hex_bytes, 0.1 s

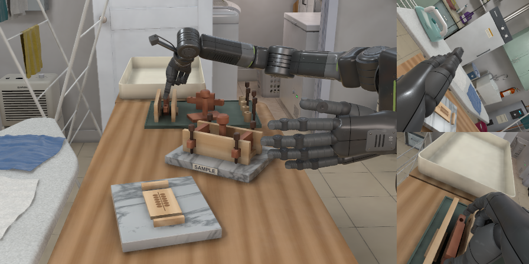R -105 422 1521, -31 95 4, 0 -4 100, 54, tips 15 -1 124, 15 94 126, 6 43 75, -10 40 66, -21 39 60. L 170 222 699, -58 -6 81, 81 -14 57, 28, tips 55 -104 74, 26 -141 101, 5 -153 102, -17 -145 97, -40 -123 85. Base. Camera 506, 0 35 94, 100 0 0

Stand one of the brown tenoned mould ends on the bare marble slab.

7FA80282D8008008006ED800800800800800800800800800800800800800800800800800800800800800B4D800800800800800800800800800800800800800800800800800800
